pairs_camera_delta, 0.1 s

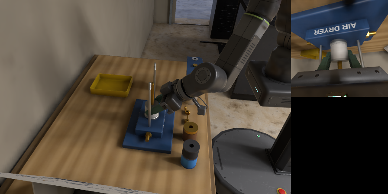R 22 35 772, -70 40 59, -29 60 -75, 46. Base. Camera 1408, 0 -78 -62

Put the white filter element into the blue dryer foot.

position x=-1 y=+0 z=+1 grip=+18 | base forward=+0 left=+0 turn_left=+0.0
